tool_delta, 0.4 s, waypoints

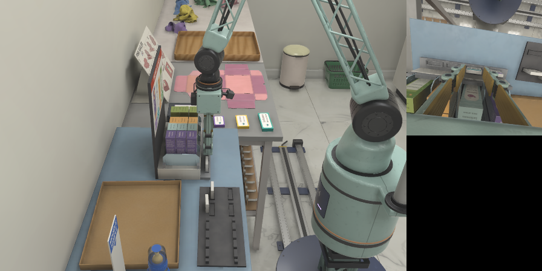R 20 846 1182, 0 100 0, -1 0 -100, 53. Camera 914, 0 56 83, 100 0 0

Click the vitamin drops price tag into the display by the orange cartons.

R498552450500501499503
